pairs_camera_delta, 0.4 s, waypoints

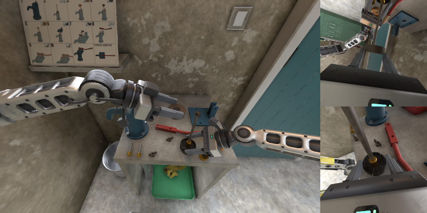R 127 164 498, -78 31 54, 24 -64 73, 66. L 46 3 339, 89 23 40, -17 -65 74, 51. Base. Head 3 41. Camera 494, 0 -75 -66

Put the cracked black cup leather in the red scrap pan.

R: position x=+0 y=-4 z=-4 grip=-7 | L: position x=+0 y=+0 z=+0 rotation rx=+0.0 ry=+0.0 rz=-0.1 grip=-8 | base forward=+0 left=+0 turn_left=+0.0 | head pan=+0.0 tilt=-0.1
